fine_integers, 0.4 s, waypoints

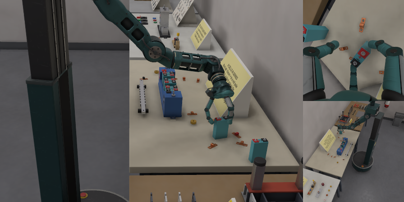R 606 10 93, 18 -36 -91, -41 82 -41, 80, tips 0 -48 153, 42 24 153, -42 24 152. Base. Camera 495 -1419 856, -12 89 -44, 99 15 3
60597,1043,9348,-6935,29038,-6159,7976,0,-4783,15260,4183,2415,15262,-4192,2420,15241,0,0,0

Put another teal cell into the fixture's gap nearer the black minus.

60605,1015,9304,-6931,29031,-6140,5923,0,-3549,15262,3155,1799,15264,-3179,1813,15241,0,0,0
